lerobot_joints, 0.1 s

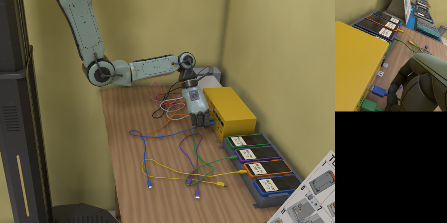R joints -13 7 87 -36 -91 109, 568 -18 36, 24 5 -97, -5 -100 -7, 0, tips 21 48 129, 25 62 132, 8 54 76, -13 52 67. Torso joints 761. Base. Camera 127 -1262 830, 20 85 -49, 98 -20 5
{"j1.pos": -12.7, "j2.pos": 7.0, "j3.pos": 86.9, "j4.pos": -35.6, "j5.pos": -90.8, "j6.pos": 109.0, "grip.pos": 0, "thumb_x.pos": 20.6, "thumb_y.pos": 48.2, "thumb_z.pos": 128.8, "index_x.pos": 25.3, "index_y.pos": 62.4, "index_z.pos": 131.8, "middle_x.pos": 8.5, "middle_y.pos": 54.4, "middle_z.pos": 76.2, "ring_x.pos": -13.4, "ring_y.pos": 52.1, "ring_z.pos": 67.4, "t1.pos": 760.6, "forward.pos": 0.0, "left.pos": 0.0, "turn_left.pos": 0.0}

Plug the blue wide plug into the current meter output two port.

{"j1.pos": -12.6, "j2.pos": 7.8, "j3.pos": 86.3, "j4.pos": -35.5, "j5.pos": -91.5, "j6.pos": 108.4, "grip.pos": 0, "thumb_x.pos": 25.5, "thumb_y.pos": 67.8, "thumb_z.pos": 116.1, "index_x.pos": 29.4, "index_y.pos": 43.2, "index_z.pos": 117.3, "middle_x.pos": 8.5, "middle_y.pos": 53.9, "middle_z.pos": 76.5, "ring_x.pos": -13.4, "ring_y.pos": 51.8, "ring_z.pos": 67.6, "t1.pos": 760.7, "forward.pos": 0.2, "left.pos": 0.0, "turn_left.pos": 0.0}
